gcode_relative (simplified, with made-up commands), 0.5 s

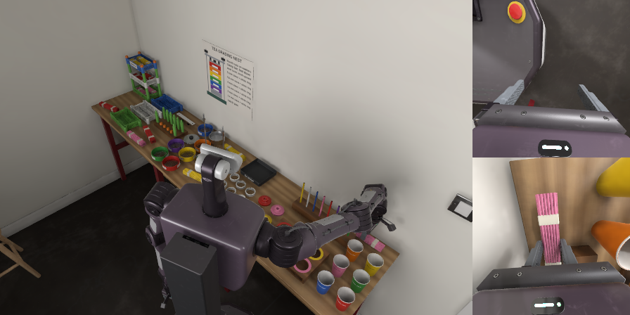R 570 -498 829, -1 0 -100, -93 37 1, 35. L 74 293 393, 0 0 -100, 0 100 0, 110. Base. Camera -498 -331 2101, 68 32 -66, 42 -91 0

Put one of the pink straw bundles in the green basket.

T1 G91 G1 X-0.9 Y0.9 Z110.1 A0.0 B0.0 C0.0 S33.2
